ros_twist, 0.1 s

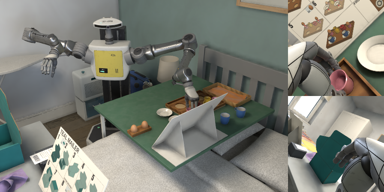R 497 -302 262, 58 -1 -81, 81 -2 58, 69, tips 12 8 134, 25 94 136, 7 93 135, -11 94 131. L 525 606 50, 0 0 -100, -86 -51 0, 37, tips 14 -22 134, 26 -77 135, 7 -76 135, -11 -46 60. Base. Camera 2108 469 978, -88 -9 -47, -10 100 -1

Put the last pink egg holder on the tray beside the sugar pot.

right_twist: {linear: {x: 0.000, y: 0.000, z: 0.000}, angular: {x: 0.00, y: 0.00, z: 0.00}}
right_gripper: {position: 0.069}
right_thumb: {thumb_x: 0.000, thumb_y: 0.000, thumb_z: 0.000}
right_index: {index_x: 0.000, index_y: 0.000, index_z: 0.000}
right_middle: {middle_x: 0.000, middle_y: 0.000, middle_z: 0.000}
right_ring: {ring_x: 0.000, ring_y: 0.000, ring_z: 0.000}
left_twist: {linear: {x: 0.000, y: 0.000, z: -0.019}, angular: {x: 0.00, y: 0.00, z: 0.00}}
left_gripper: {position: 0.022}
left_thumb: {thumb_x: 0.000, thumb_y: 0.000, thumb_z: 0.000}
left_index: {index_x: 0.000, index_y: 0.000, index_z: 0.000}
left_middle: {middle_x: 0.000, middle_y: 0.000, middle_z: 0.000}
left_ring: {ring_x: 0.000, ring_y: 0.000, ring_z: 0.000}
cmd_vel: {linear: {x: 0.000, y: 0.000}, angular: {z: 0.00}}
